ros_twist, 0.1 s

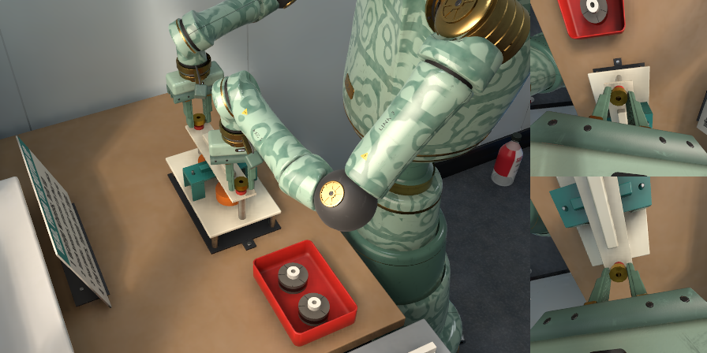R 437 -115 154, 0 0 -100, 95 32 0, 28. L 367 94 154, -1 -1 -100, 100 -3 -1, 27. Base. Camera 440 1019 1059, -9 -72 -69, -99 13 0

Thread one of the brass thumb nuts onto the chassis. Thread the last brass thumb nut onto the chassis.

right_twist: {linear: {x: 0.000, y: 0.000, z: 0.000}, angular: {x: 0.00, y: 0.00, z: 0.00}}
right_gripper: {position: 0.019}
left_twist: {linear: {x: 0.000, y: 0.000, z: 0.000}, angular: {x: 0.00, y: 0.00, z: 0.00}}
left_gripper: {position: 0.000}
cmd_vel: {linear: {x: 0.000, y: 0.000}, angular: {z: 0.00}}
